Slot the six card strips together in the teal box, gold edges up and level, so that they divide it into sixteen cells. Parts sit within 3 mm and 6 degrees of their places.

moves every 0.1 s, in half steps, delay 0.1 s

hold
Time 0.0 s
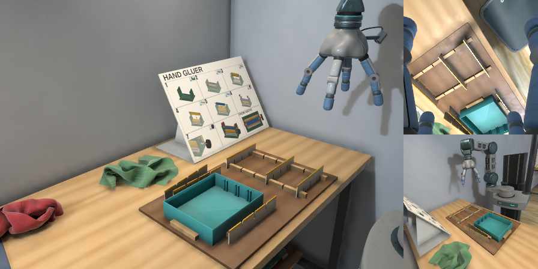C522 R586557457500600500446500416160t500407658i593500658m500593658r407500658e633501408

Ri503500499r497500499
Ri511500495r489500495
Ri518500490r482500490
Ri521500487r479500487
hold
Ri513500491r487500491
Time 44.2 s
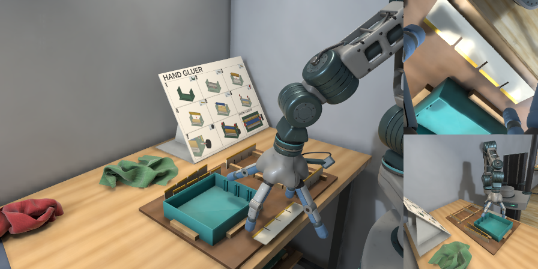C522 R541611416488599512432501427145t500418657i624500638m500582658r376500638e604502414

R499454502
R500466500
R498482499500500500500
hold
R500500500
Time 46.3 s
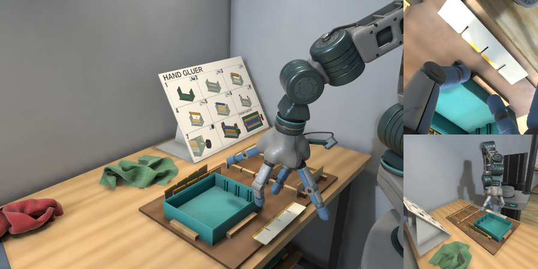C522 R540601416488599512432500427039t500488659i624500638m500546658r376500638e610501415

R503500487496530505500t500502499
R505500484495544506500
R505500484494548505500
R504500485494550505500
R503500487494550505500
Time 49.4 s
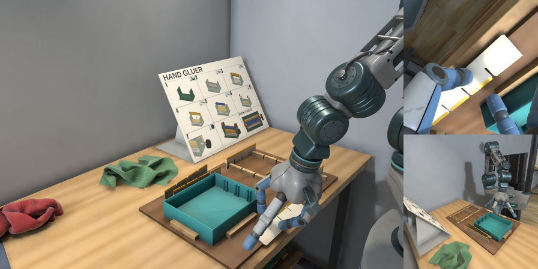C522 R544614406482597518429475566035t500491657i624500638m500545658r376500638e606503409

R504508495
R504508495t500499501
R502506497
R500504500
R499502502502500501500
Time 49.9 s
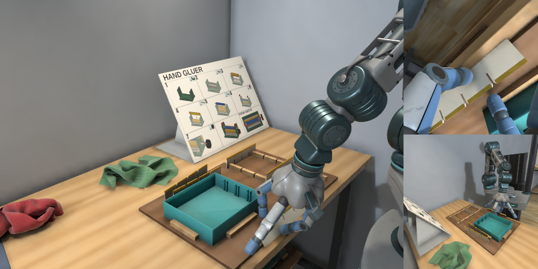C522 R544616405482597518429475566036t500490658i624500638m500545658r376500638e605503409

R499502502505500506500t500501499
R500500500509500512500
R501500498510500513500t500502498
R500500500510500510500t500503498
R500500500508500506500t500504498
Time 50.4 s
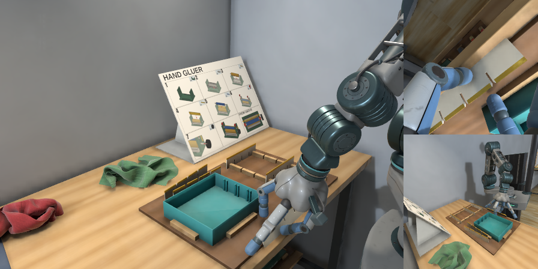C522 R544616405476594523431467564037t500489658i624500638m500545658r376500638e606503407

R500500500503500502500t500505498
hold
Rt500505499
hold
Rt500503500m500494502
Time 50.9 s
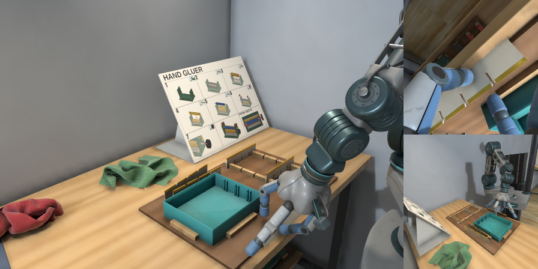C522 R544616404473593526432463563035t500491657i624500638m500545658r376500638e606503407

hold
Rt500501499m500494502
Rt500500498m500493502
Rt500499497m500492501
Rm500491500
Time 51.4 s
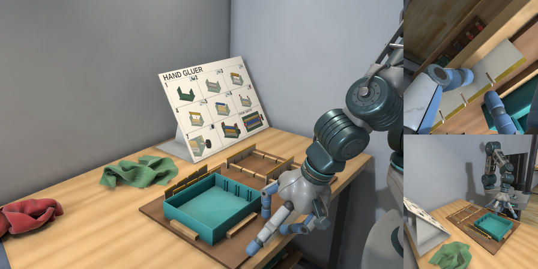C522 R545616404473593526432463563029t500491658i624500638m500539660r376500638e606503407

Rm500489499
Rt500501500m500489498
Rt500502502m500489498
Rt500503503m500490498
Rt500505501
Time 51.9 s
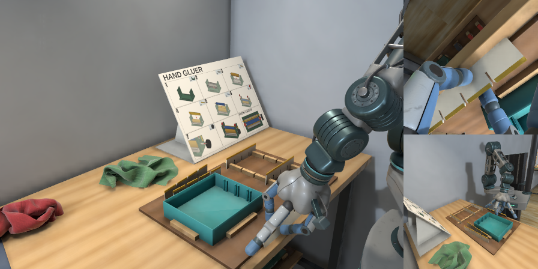C522 R544616405473593526432463563015t500490656i624500638m500524659r376500638e606503407

R499500502t500503502
Rt500502500
R498502503498500499500t500500499m500498499
R496498505490500490500t500496498m500497498
R496494505482502481500t500491500m500496498
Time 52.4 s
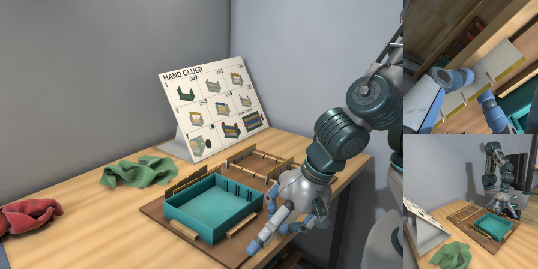C522 R545616404474593525432464563008t500492659i624500638m500519658r376500638e606503407

R498490503477502477500t500491499m500498498
R497488500475500476500t500498499m500501500
R499488502477500475500t500504499m500502501
R498490503478500476500t500506500
R499494502487500485500t500505500
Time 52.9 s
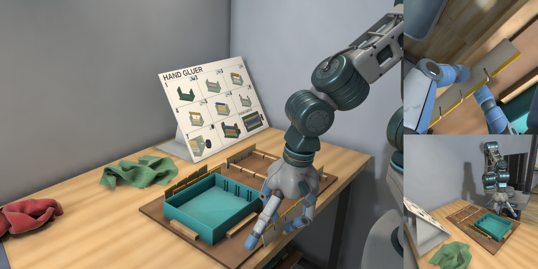C522 R545613405493600506428491568012t500486657i624500638m500517657r376500638e604503411

R499498502494500495500
hold
R500500500
hold
hold
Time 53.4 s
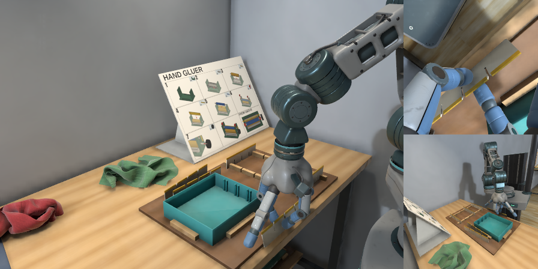C522 R545613405500600500427500568008t500491657i624500638m500518657r376500638e601503413

hold
Rt500503498m500496500
Rm500492499
Rm500492499
Rm500491498
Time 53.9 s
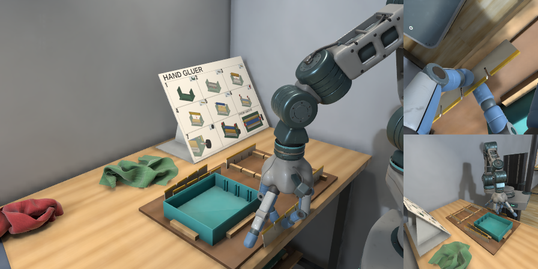C522 R545613404500600500427500568003t500493656i624500638m500515657r376500638e601503413

Rm500490497
Rt500502500m500489496
Rt500503500m500488494
Rt500505499m500486492
Rt500507497m500486491
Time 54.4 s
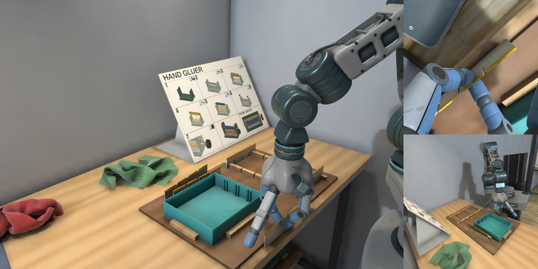C522 R545613404499600500427500569000t500492657i624500638m500508657r376500638e601503413

Rt500509495
hold
hold
R500482500
R500460500
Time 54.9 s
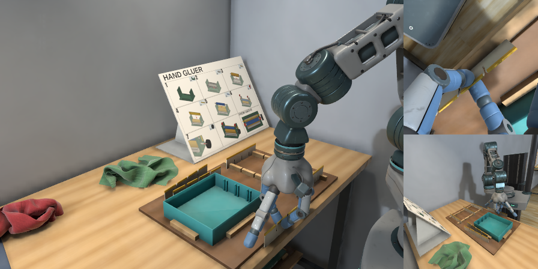C522 R545612404500600500427500569000t500493657i624500638m500509657r376500638e601503413

R497436500502500501500
R493426502
R473436509
R448454516
R422478523
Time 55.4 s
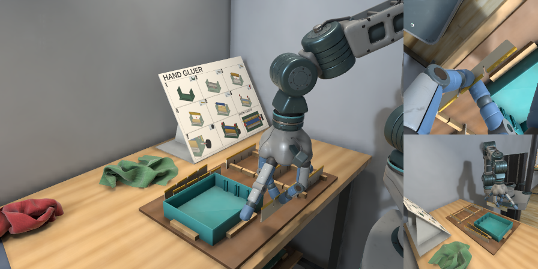C522 R541596406499600500427499569000t500493657i624500638m500509657r376500638e608502414

R407492527502500501500
R401500530
R401502530
R404504530503500502500
R412508526
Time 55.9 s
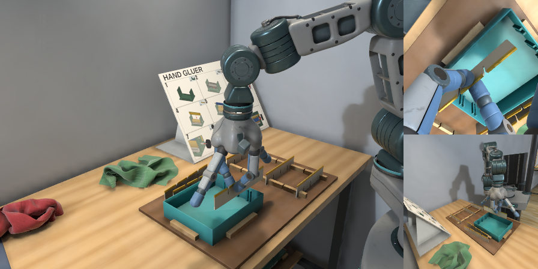C522 R516595413499600501427499569000t500493657i624500638m500509657r376500638e587505415

R434512520
R459516514e465520503
R481512505
hold
hold
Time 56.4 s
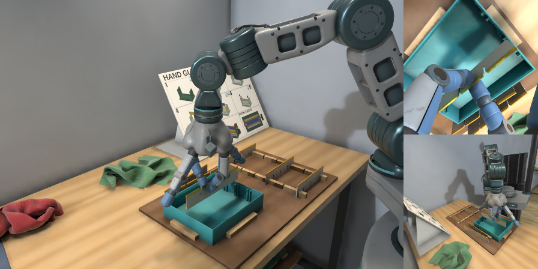C522 R504597417498600502427498569000t500493657i624500638m500509657r376500638e573510416

hold
hold
R501502498498500503500
R501506498495500504500
R502508501495500504500
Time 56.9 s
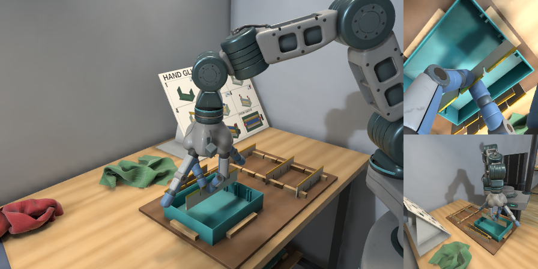C522 R504598417497600501427497568000t500493657i624500638m500509657r376500638e574510416

R502510501495500504500
R503508502
R503506502
R500508503502500497500
R498512499505500496500
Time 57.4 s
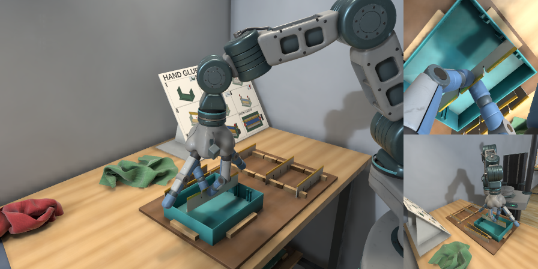C522 R504600417495600498427498569000t500493657i624500638m500509657r376500638e575510417

R498518499505500496500
R500522497
R498524499502500497500
R498524499
R500524500
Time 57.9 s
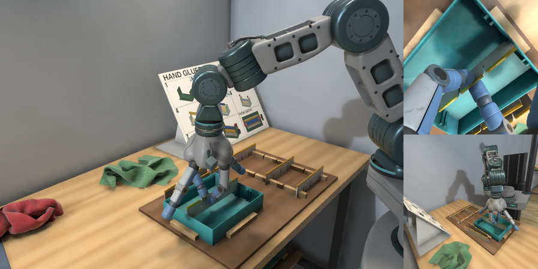C522 R504605417498600502427498568000t500493657i624500638m500509657r376500638e572512416

R502522501
R500516500
R500510500
hold
hold
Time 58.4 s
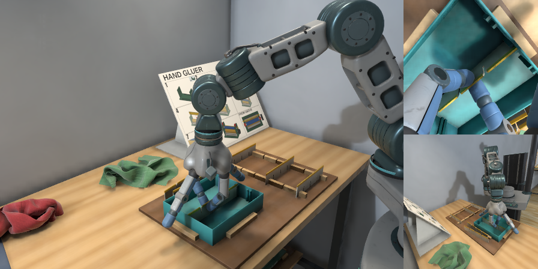C522 R504610417498600502427498568000t500493657i624500638m500509657r376500638e570513416

Rt500494500m500506500
Rt500491500m500507500
Rt500490499
Rt500493501m500505501
Rt500500501m500501501
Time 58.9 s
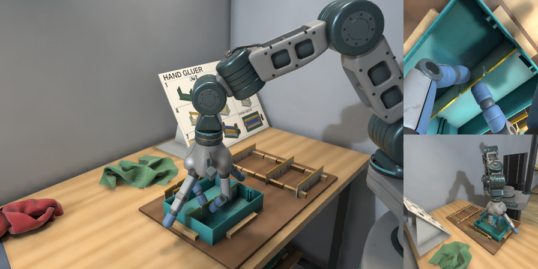C522 R504610417498600502427498568011t500484656i624500638m500515657r376500638e570513416

Rt500503501m500499500
Rm500498500
hold
hold
hold
R500482500
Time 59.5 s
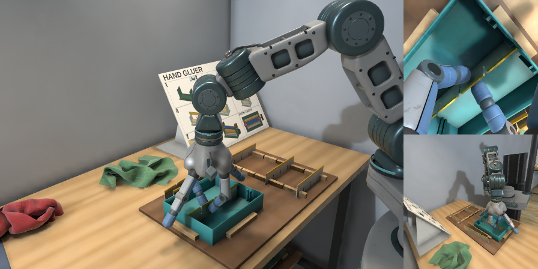C522 R504610417498600502427498568008t500486657i624500638m500514657r376500638e570513416

R499464502
R500448507501500498500
R499448517
R496460545500496497500
R494478574500494497500
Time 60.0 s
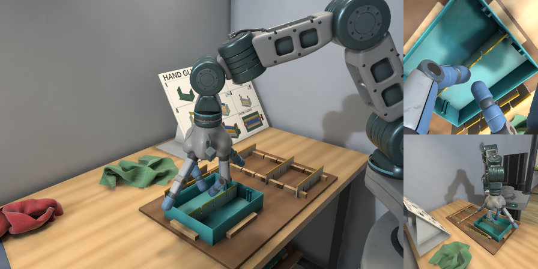C522 R504599420499600502427498568008t500486657i624500638m500514657r376500638e572510416

R494492594501494498500
R495498599501492498500
R495500602501492498500e486522537
R494502601501492498500
R494506596501494498500
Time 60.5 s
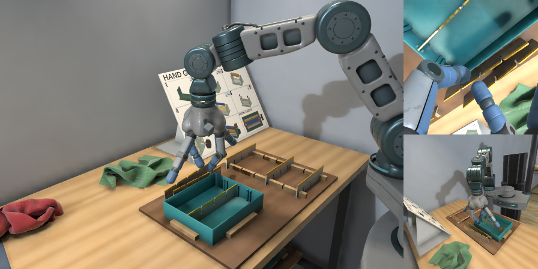C522 R503597445501600502422499563008t500486657i624500638m500514657r376500638e570513424

R494510586501494498500
R495516562
R496518538
R498512516
hold
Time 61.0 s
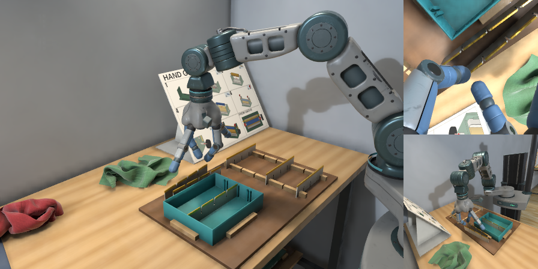C522 R501601462502600502420500560008t500486657i624500638m500514657r376500638e565519433

hold
hold
hold
R500510503500500497500
R499520504498500496500
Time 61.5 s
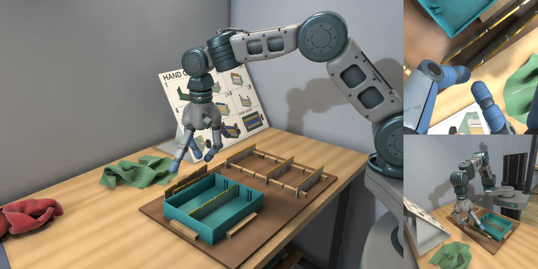C522 R501601462502600503420500560008t500486657i624500638m500514657r376500638e565519433

R496530505496500495500
R498534503496500495500
R499530502496500495500
R500522500496500495500
R500512500
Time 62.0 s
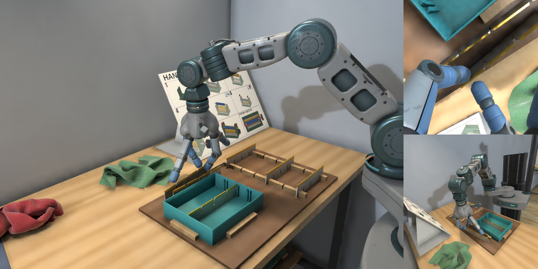C522 R501609463507600499420506560008t500486657i624500638m500514657r376500638e559523435

R500504500
hold
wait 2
Rt500507499m500492498
hold
hold
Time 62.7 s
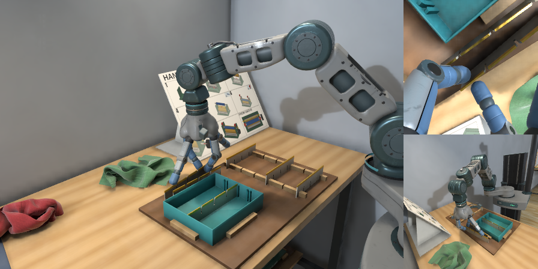C522 R501610463508600499420507560006t500487657i624500638m500513657r376500638e559523435

Rt500504499m500494498
Rt500506497m500491496
Rt500508496m500488494
Rt500510494m500486492
Rt500511493m500485491
Rt500513492
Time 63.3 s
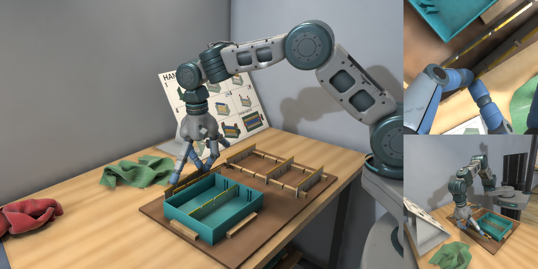C522 R501610463508600499420507560000t500492657i624500638m500508656r376500638e559523435

hold
hold
R500484500
R500466500
R500446500502500501500
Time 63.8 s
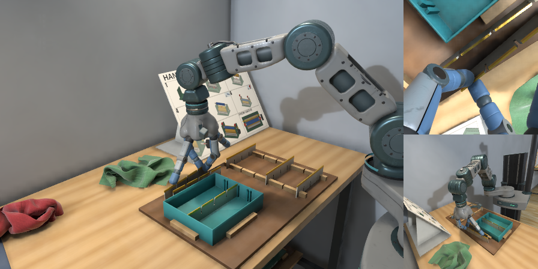C522 R501608463508600499420507560000t500493656i624500638m500508656r376500638e559523435

R502436497502500501500
R509444484502502501500
R517460468502504501500
R528478443502508501500e541474473
R537490428502512501500e551474469
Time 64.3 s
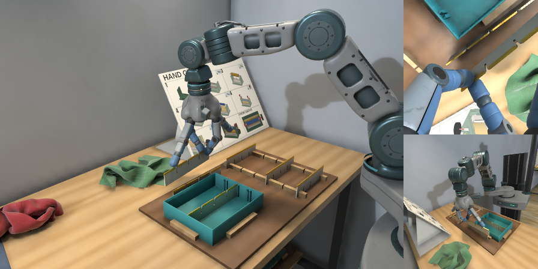C522 R503595460506600500421505561000t500493656i624500638m500508656r376500638e564517432

R541500423500512500500e550478470
R538506431500510500500
R528512451
R516514469499502502500
R505510486
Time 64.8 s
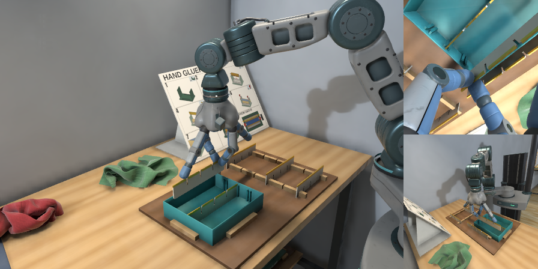C522 R512595442506600502427503568000t500493656i624500638m500508656r376500638e576511424

hold
R500500500
hold
hold
R502506501503500500500
R503510502
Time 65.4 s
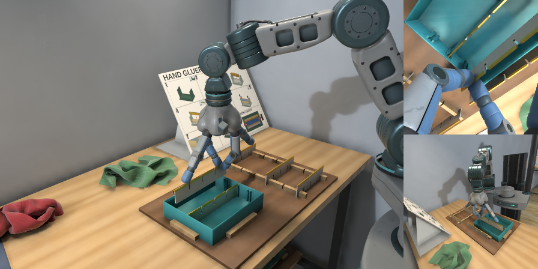C522 R513596441505600501427503568000t500493656i624500638m500508656r376500638e577511424

R500510500504502498500
R498508499505502496500
R496508495505500496500
R496508495505500496500
R497510498
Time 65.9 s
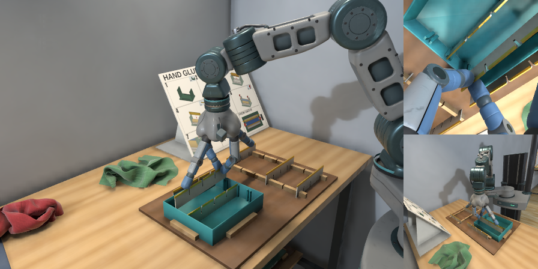C522 R513599440507600505427502569000t500493656i624500638m500508656r376500638e575511422

R498516499
R502520501499500502500
R502522501498500503500
R502524501496500502500
R502524501495500504500
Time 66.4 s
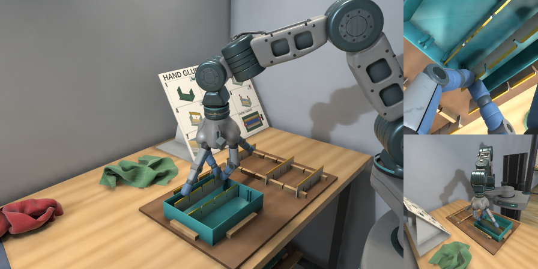C522 R513604440507600505427501569000t500493656i624500638m500508656r376500638e574512422

R502522501
R503518502498500503500
R502514501498500503500
R502510501
hold
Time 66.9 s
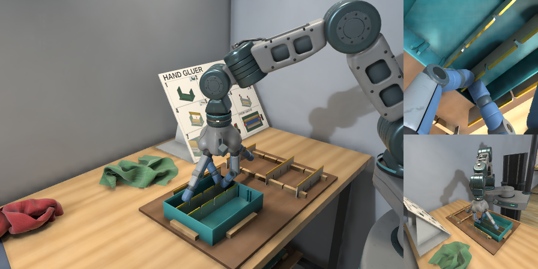C522 R513609441504600502427502569000t500493656i624500638m500508656r376500638e574513424

R500502500
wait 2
Rt500490501m500507500
Rt500488501
Rt500489500
Rt500494501m500505501
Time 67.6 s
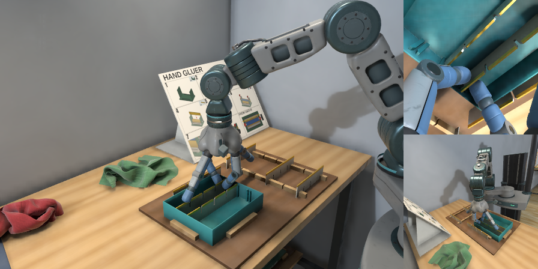C522 R513609441504600502427502569009t500484657i624500638m500513656r376500638e574513424

Rt500502500m500500501
Rt500505501m500498500
Rt500505500
Rt500503500
hold
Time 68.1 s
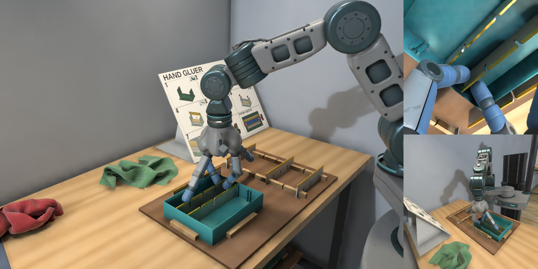C522 R513609441504600502427502569008t500486657i624500638m500513657r376500638e574513424

hold
R500484500
R500468500
R499454504
R497450513
R493460535502500501500m500501501
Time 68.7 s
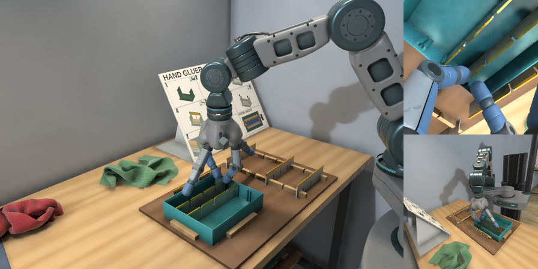C522 R513603441504600502427501569007t500487657i624500638m500513657r376500638e576512424

R491476558
R490494573
R490506573500502500500
R493516552
R495520529
